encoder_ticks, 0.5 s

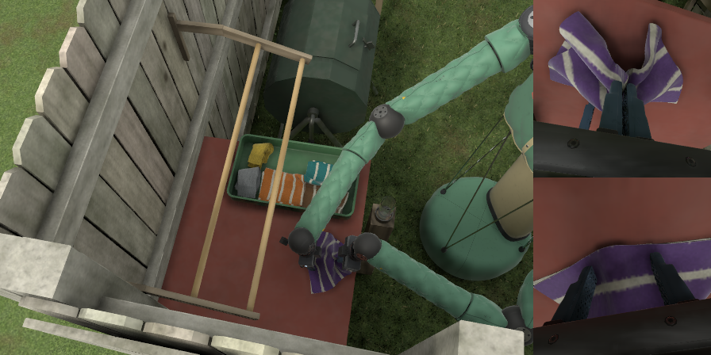R joints 66 -4 -74 41 -109 86 64, 917 168 24, -18 8 -98, -37 -93 -1, 60. L joints 40 38 -48 101 46 -82 22, 826 205 84, 32 -14 -94, 37 93 -1, 3. Torso joints 847. Base. Camera 1044 626 1820, -2 -42 -91, -97 21 -8
2794,2000,1203,2511,809,3029,2777,60,2502,2481,1506,3193,2576,1117,2302,3,847,0,0,2048

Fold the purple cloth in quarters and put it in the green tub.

2787,1993,1207,2495,821,3032,2749,44,2499,2486,1508,3201,2577,1115,2304,1,847,0,0,2048
